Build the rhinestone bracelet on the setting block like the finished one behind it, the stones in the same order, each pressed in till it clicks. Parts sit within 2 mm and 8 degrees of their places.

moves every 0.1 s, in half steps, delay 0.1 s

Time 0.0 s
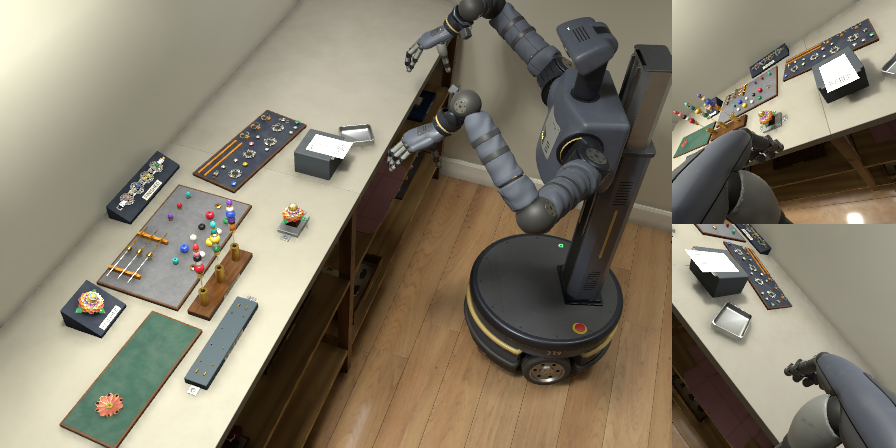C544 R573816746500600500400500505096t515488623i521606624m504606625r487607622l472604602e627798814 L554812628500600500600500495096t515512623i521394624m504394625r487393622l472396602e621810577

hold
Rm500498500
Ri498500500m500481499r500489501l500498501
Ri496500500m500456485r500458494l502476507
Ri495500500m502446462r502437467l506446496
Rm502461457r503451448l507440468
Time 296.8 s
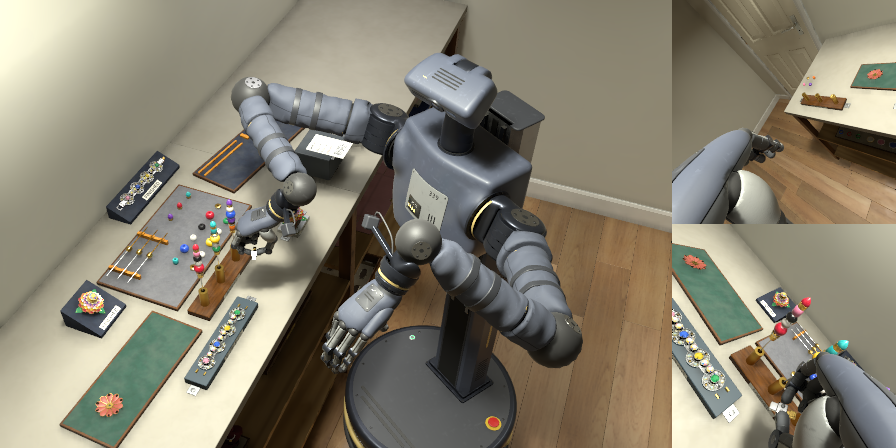C544 R454825555496600500400496505003t518534606i519558608m506545565r490542558l478541552e451764628 L511764448500600500582500557096t515512623i521394624m504394625r487393622l472396602e595762448

R478560455500534500500e498532423
R478564460500532500500e501534433
R481564465498526501500e503538443
R487554478498516501500e503532465
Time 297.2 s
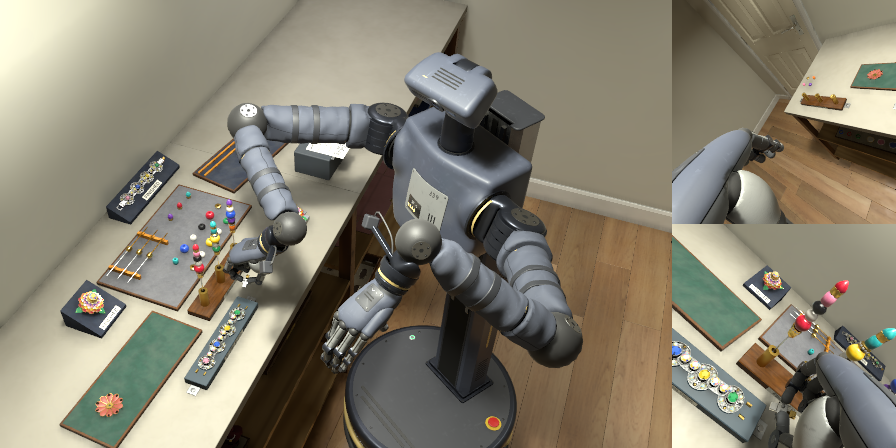C544 R449838545497600502405497531003t518534606i519558608m506545565r490542558l478541552e450772611 L511764448500600500582500557096t515512623i521394624m504394625r487393622l472396602e595762448

R493538490e503518483
R496518497e500510496
R500504500
hold
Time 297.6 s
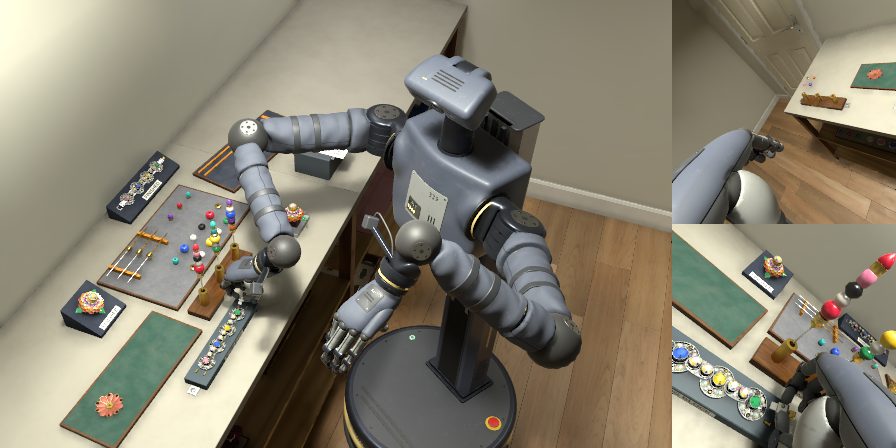C544 R447847542497600501407497538003t518534606i519558608m506545565r490542558l478541552e451777606 L511764448500600500582500557096t515512623i521394624m504394625r487393622l472396602e595762448

hold
R500500500493500504500
R499502503483500506500
R502504504476500510500
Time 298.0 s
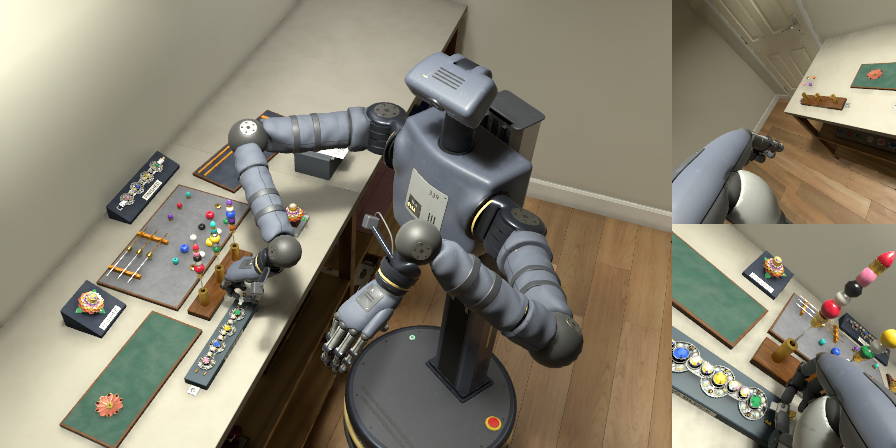C544 R447847542496600499407496538003t518534606i519558608m506545565r490542558l478541552e451777606 L511764448500600500582500557096t515512623i521394624m504394625r487393622l472396602e595762448

R502506504472500511500
R502508504470498512500
R502510504472500511500
R501510502476500510500
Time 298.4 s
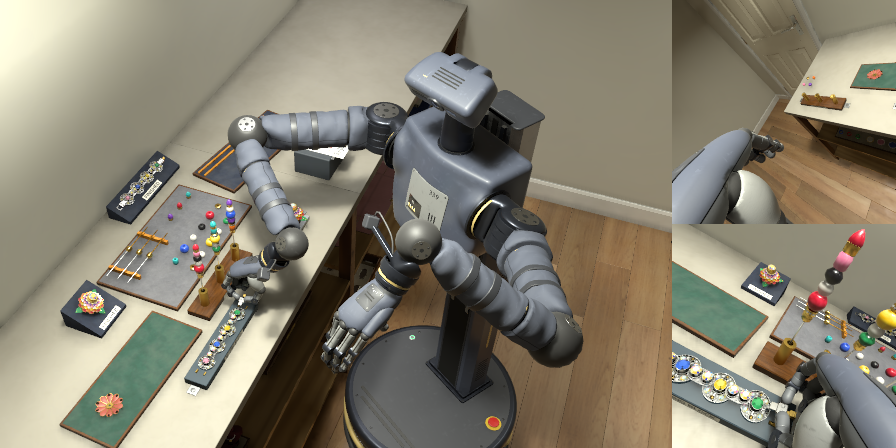C544 R447848542488597479407496538003t518534606i519558608m506545565r490542558l478541552e450780614 L511764448500600500582500557096t515512623i521394624m504394625r487393622l472396602e595762448

R501508502479500508500e498506519
R501504502488500503500e499500512
hold
hold
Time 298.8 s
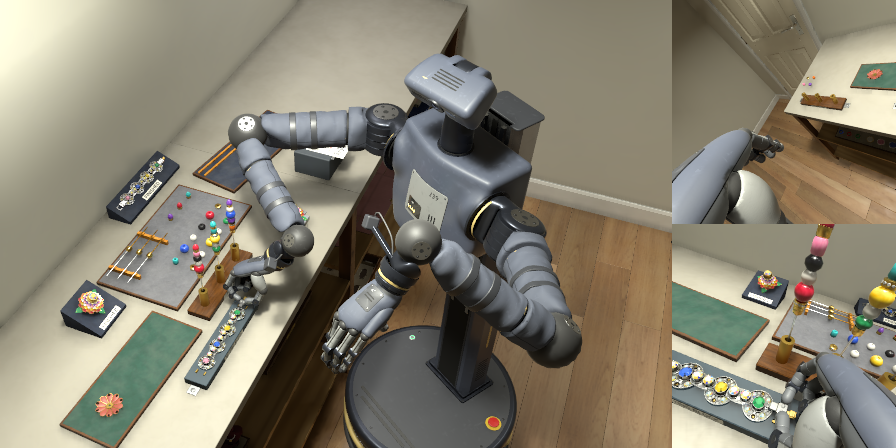C544 R447850542483592465408497538003t518534606i519558608m506545565r490542558l478541552e449782618 L511764448500600500582500557096t515512623i521394624m504394625r487393622l472396602e595763448

hold
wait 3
R498500501
hold
hold
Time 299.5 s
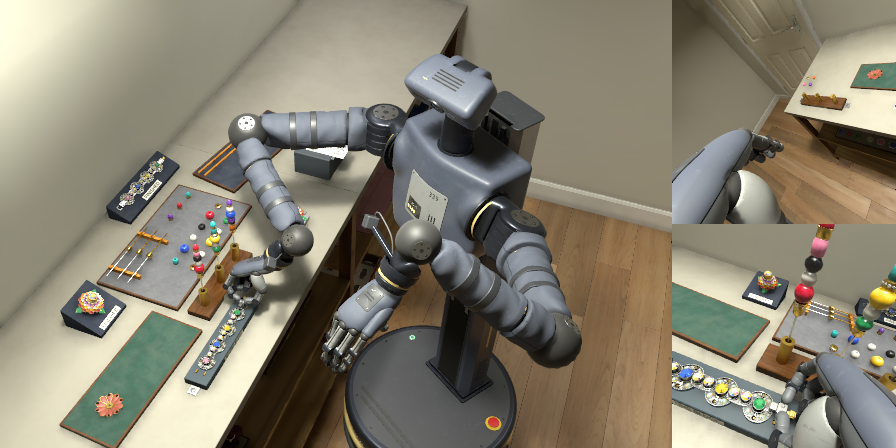C544 R447850542483592465408497538003t518534606i519558608m506545565r490542558l478541552e449782618 L511764448500600500582500557096t515512623i521394624m504394625r487393622l472396602e595763448

hold
R501502502
R501506502
R501508502
R500506500
R500506500
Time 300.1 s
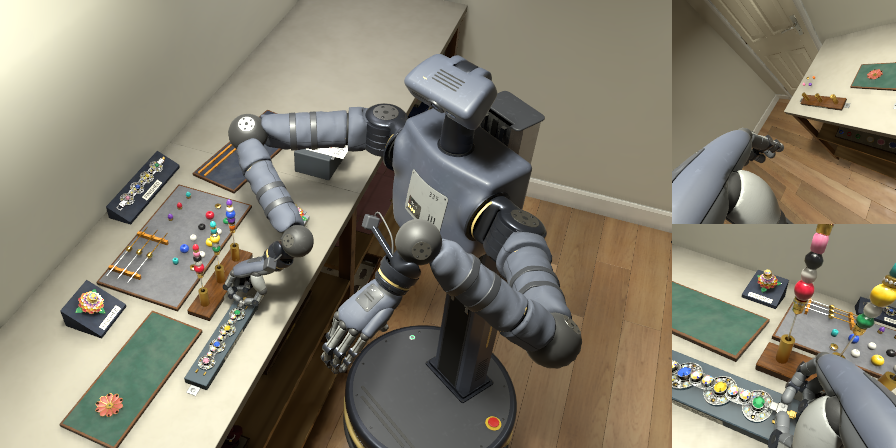C544 R447851542483592465408497538003t518534606i519558608m506545565r490542558l478541552e449782618 L511764448500600500582500557096t515512623i521394624m504394625r487393622l472396602e595763448

hold
R500504500
R499504498
R500502496
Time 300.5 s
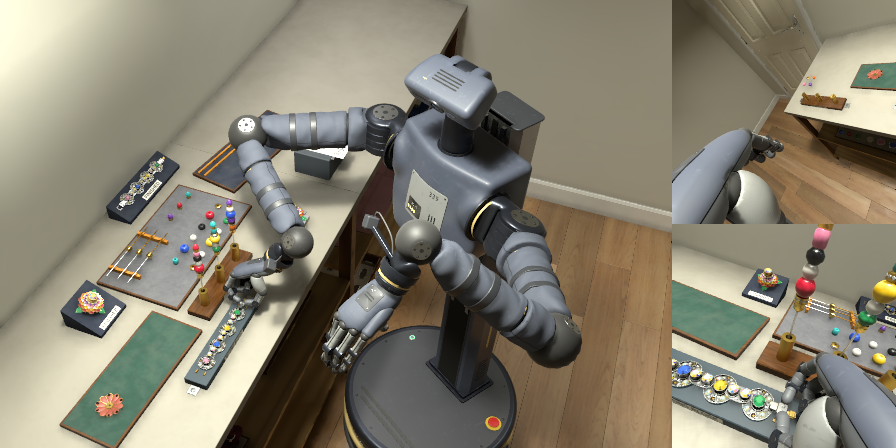C544 R447852542483592465408497538003t518534606i519558608m506545565r490542558l478541552e449783618 L511764448500600500582500557096t515512623i521394624m504394625r487393622l472396602e595763448

R500500496
R499500498
R501500502
hold
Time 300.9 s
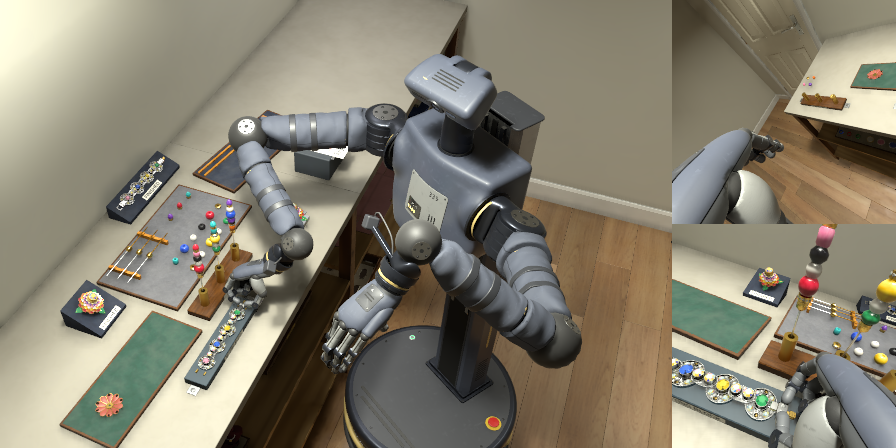C544 R447852541483592465408497538003t518534606i519558608m506545565r490542558l478541552e449783617 L511764448500600500582500557096t515512623i521394624m504394625r487393622l472396602e595763448

hold
hold
Rt500501500i500498499
Rt499500500i500499500
Rt500498500i500502500
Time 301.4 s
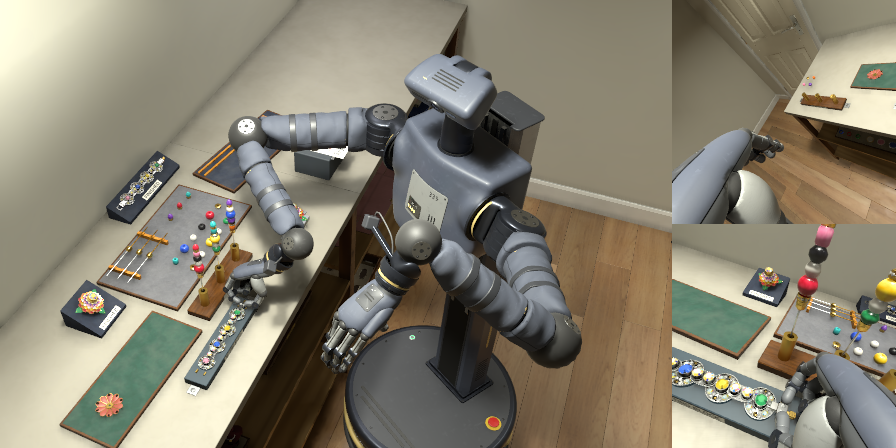C544 R447852541483592465408497538003t518533606i519558608m506545565r490542558l478541552e449783617 L511764448500600500582500557096t515512623i521394624m504394625r487393622l472396602e595763448

Rt500497500i500503500
Rt500496500i499506500m500500501r500500501l500500501
Rt500498500m500499505r500499504l500500503
Rm500499507l500499503
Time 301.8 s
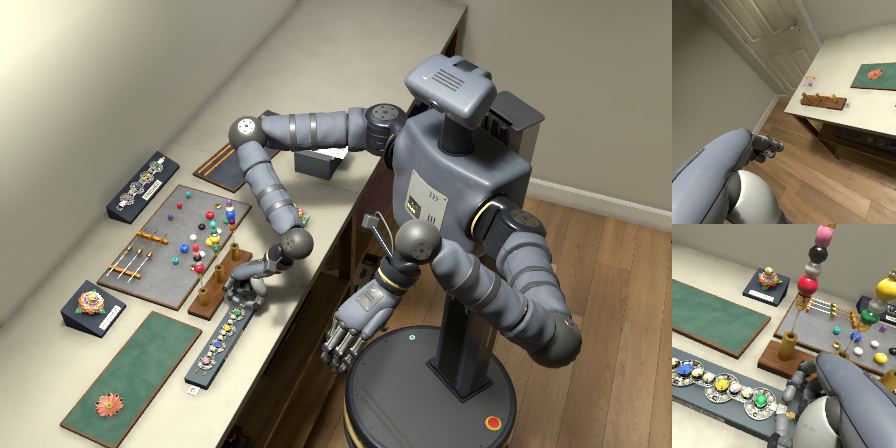C544 R447852541483592465408497538008t517530606i518562608m506545565r490542558l478541552e449783617 L511764448500600500582500557096t515512623i521394624m504394625r487393622l472396602e595763448

Rm500500506r500500504l501498504
R501498502m500500504r500501503l501498503
R502494504r500500502l501499503
R502492504m500500502r500500502
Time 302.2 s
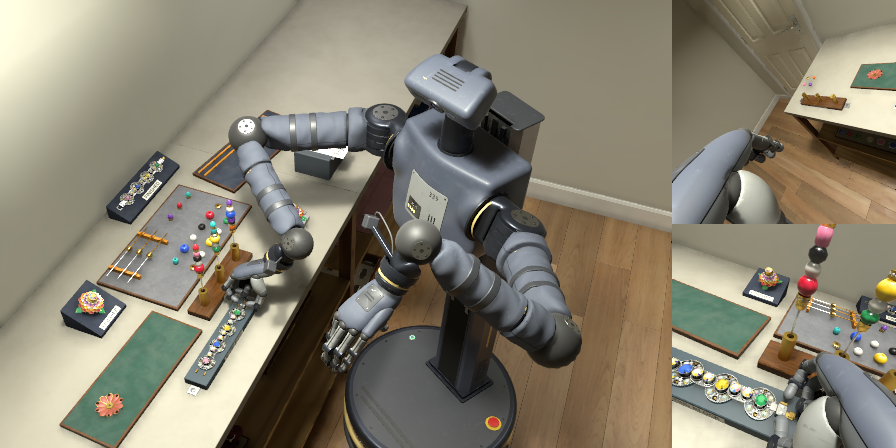C544 R447852542483592465408497538009t517530606i518564608m506544573r490541563l478539557e449783618 L511764448500600500582500557096t515512623i521394624m504394625r487393622l472396602e595763448

Rl500500502
Rr500500502
Rr500499501
hold
R500500500503500501500
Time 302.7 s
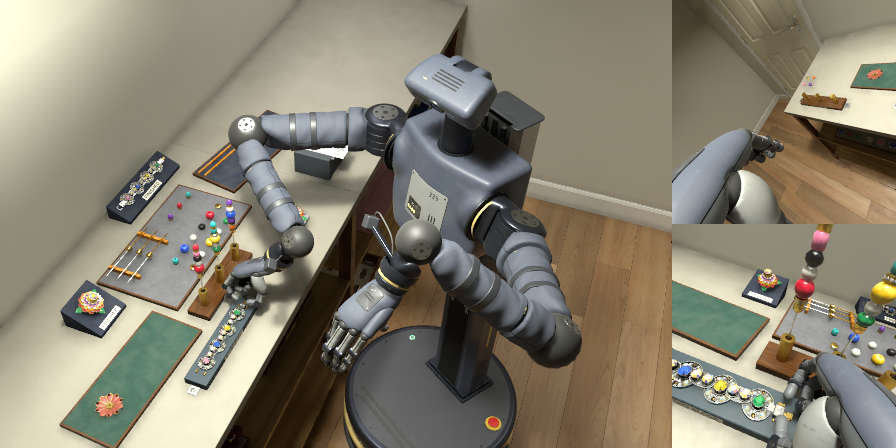C544 R447851542483592465408497538009t517530606i518564608m506544574r490540566l478538559e449783618 L511764448500600500582500557096t515512623i521394624m504394625r487393622l472396602e595763448

R500500500510500497500
R499498498516500492500
R499498498518500491500
R500498500521500492500
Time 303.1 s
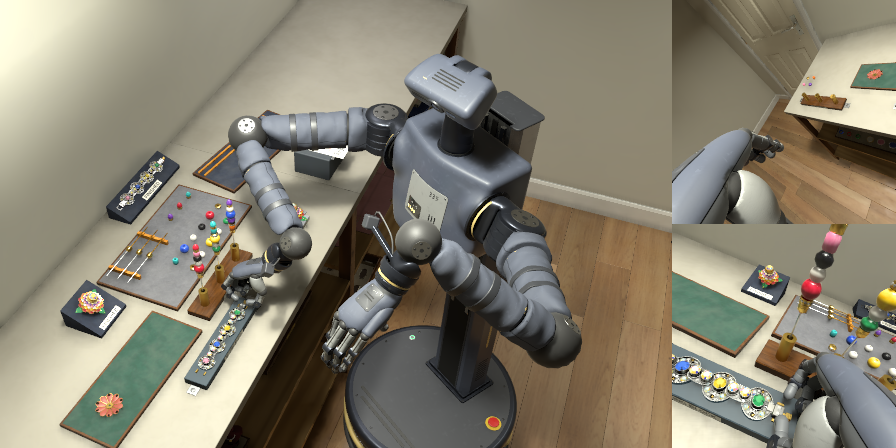C544 R447851542486595473408497538009t517530606i518564608m506544574r490540566l478538559e449782616 L511764448500600500582500557096t515512623i521394624m504394625r487393622l472396602e595763448

R500498500522500491500
R499498498522500491500e503488470
R499498498522500491500
R499500498521500492500
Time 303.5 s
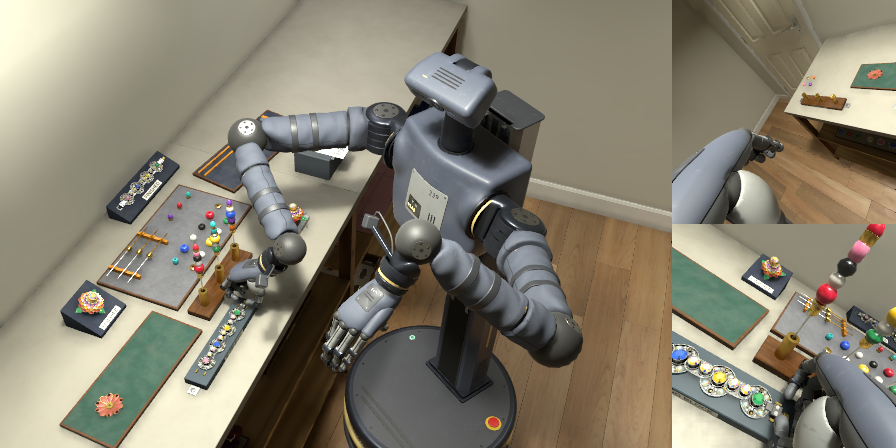C544 R447851543492599490407497538009t517530606i518564608m506544574r490540566l478538559e450780611 L511763448500600500582500557096t515512623i521394624m504394625r487393622l472396602e595762448

R500502500519500493500
R500498500513500494500
R500498500505500497500
hold
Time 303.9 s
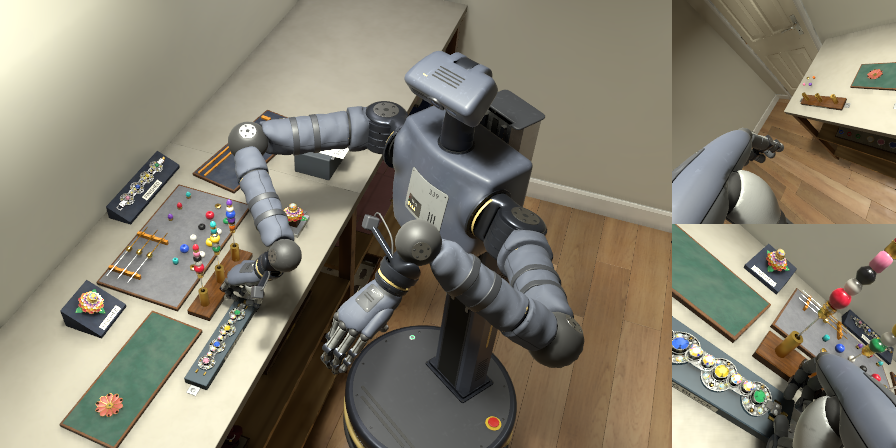C544 R448851543497600501407497537009t517530606i518564608m506544574r490540566l478538559e451779606 L511764448500600500582500557096t515512623i521394624m504394625r487393622l472396602e596762448

hold
hold
Rt500505500i500495500
hold
Ri501495500
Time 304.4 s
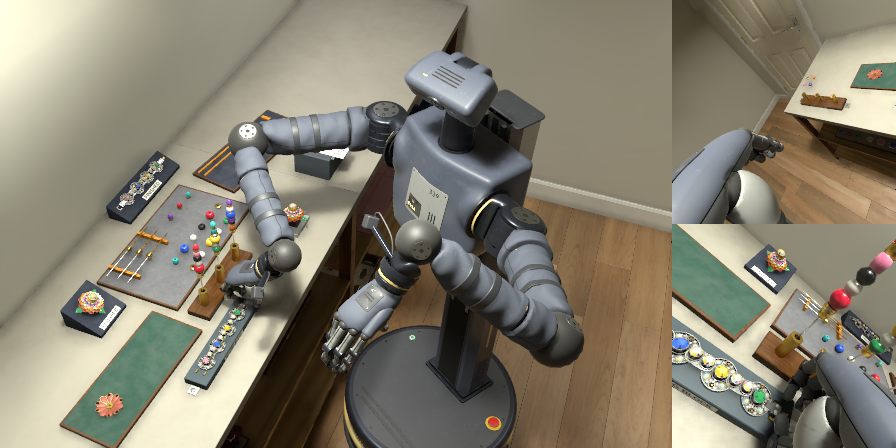C544 R448851543497600501407497537006t517532606i518562608m506544574r490540566l478538559e451779606 L511764448500600500582500557096t515512623i521394624m504394625r487393622l472396602e596762448

Ri501494500
Rt500501500
Rt500502500i500494500
Rt500503500i500495499
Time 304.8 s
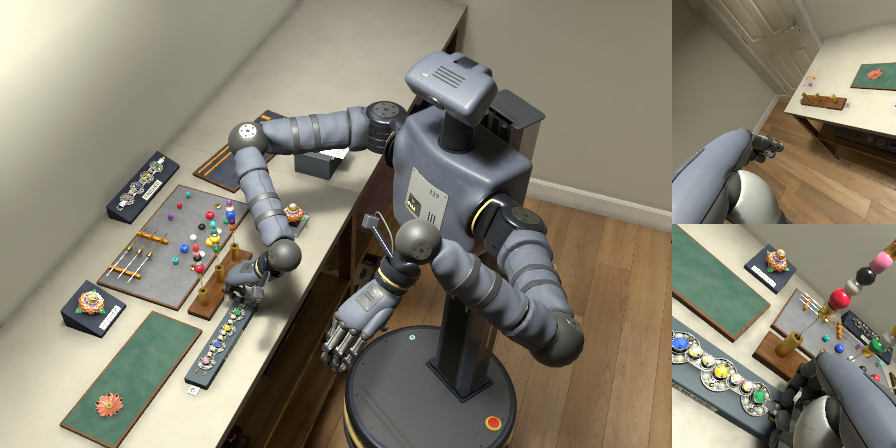C544 R448851543497600501407497537000t517535606i519555608m506544574r490540566l478538559e451779606 L511764448500600500582500557096t515512623i521394624m504394625r487393622l472396602e596762448

Rt500503500
Rt500503500
Rt500504500i500499500
R500502500t500504500
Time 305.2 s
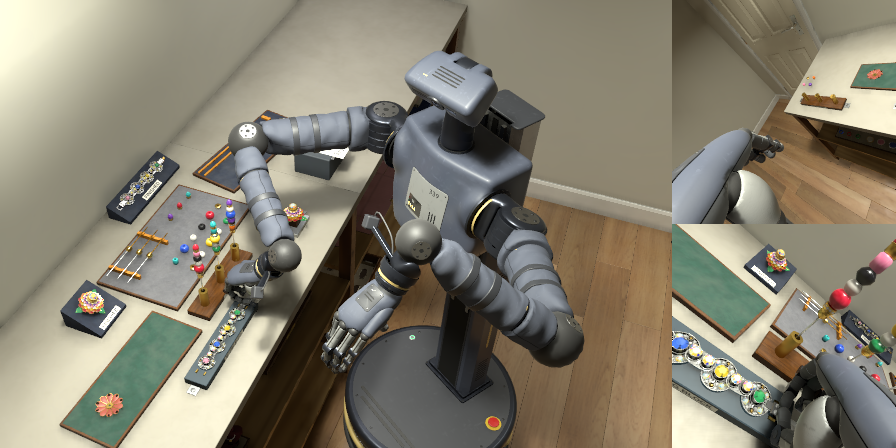C544 R448851543497600501407497537000t518538607i519552608m506544574r490540566l478538559e451779606 L511764448500600500582500557096t515512623i521394624m504394625r487393622l472396602e596762448

R500504500t500500499
R500508500t501502498i501496498m500500498r500500499l501501499
R500508500m500500497r500500497l501501498
R500506500t501504498i501496498m500500497l501500497
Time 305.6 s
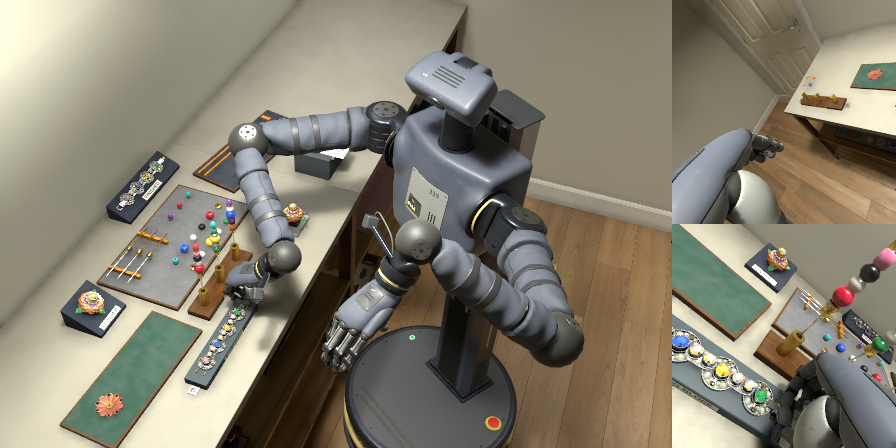C544 R448852543497600501407497537000t518539606i519551608m507544573r490540565l479539559e451779606 L511764448500600500582500557096t515512623i521394624m504394625r487393622l472396602e596762448

Rt500505498i500496498m500500497r500500497l500500497
Rt501511494i502490494m500500497r500500497
R501504502t502516490i503486490m500500497r500500497l500501498
Rm500500497r500500497l501501498
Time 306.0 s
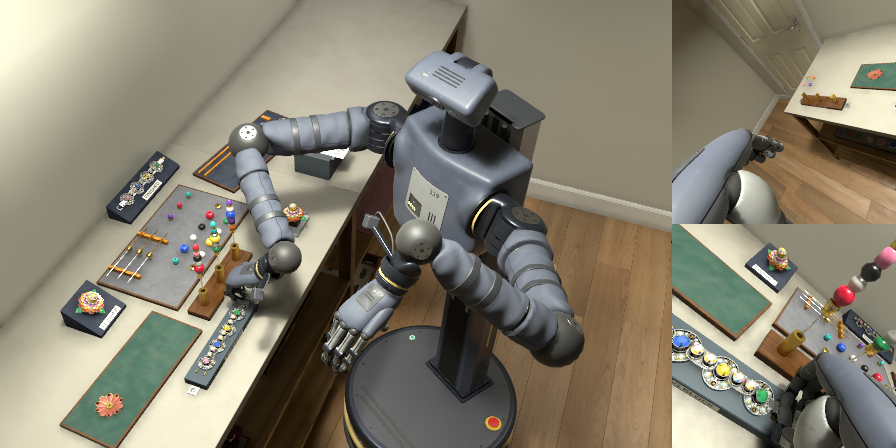C544 R448852543497600501407497537000t517540606i519550607m507544569r490540561l479539555e451780606 L511764448500600500582500557096t515512623i521394624m504394625r487393622l472396602e596762448

R501500502t502514492i503489492r500500499
R501494502t501505496i501498496m500500502r500500502l500500502
R501484502t500494500i499510500m500501504r500500504l500500502
R504468500t500489502i498514501m500500504l500499505
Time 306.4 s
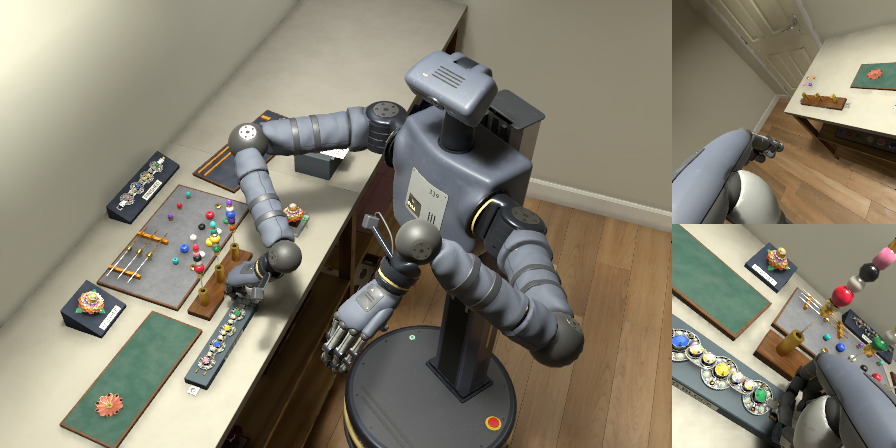C544 R448851543497600501407497537000t518541605i520551606m507544569r490540561l479540555e451780606 L511764448500600500582500557096t515512623i521394624m504394625r487393622l472396602e596762448

R512448503500492500500t500490503i498511502m500500505r500500502
R523428506500482500500t500494501m499500502r500500502e499454521
R531412509500474500500t500498499m499500502r500500502e503426525
R537404513500468500500e507418532
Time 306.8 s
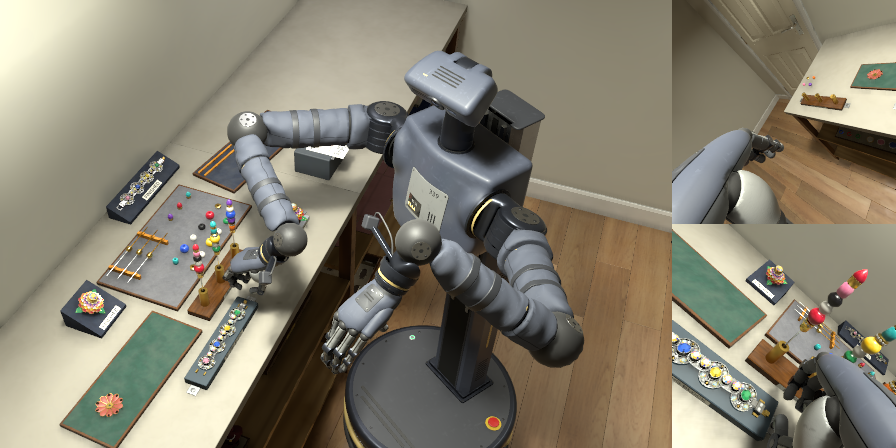C544 R451838544497600501404497529008t518530607i518564608m506544573r490540565l479539559e450773609 L511764448500600500582500557096t515512623i521394624m504394625r487393622l472396602e596762448

R541404516500464500500e510426539
R540406518500462500500
R537412522502462499500
R537412526502464499500
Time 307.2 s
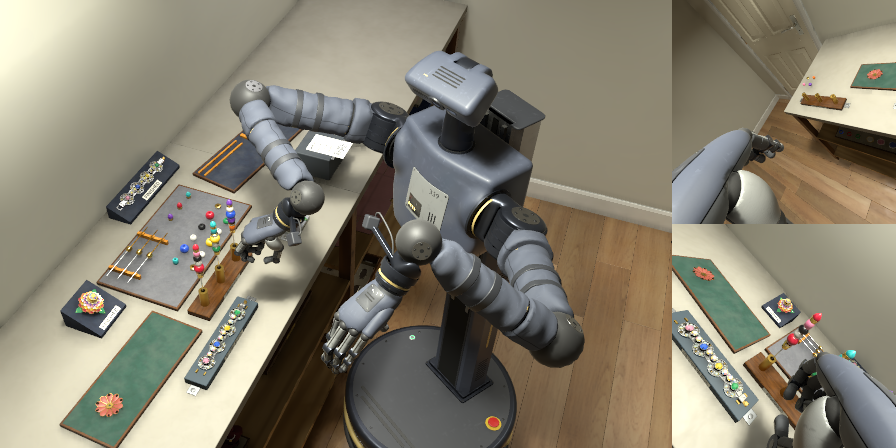C544 R460818547496600500400496501009t517530606i518564608m506544574r490540566l479539559e452758617 L511764448500600500582500557096t515512623i521394624m504394625r487393622l472396602e596762448

R536414533500464500500
R534418541500464500500
R523430556502464499500
R508450572501466497500e524506617
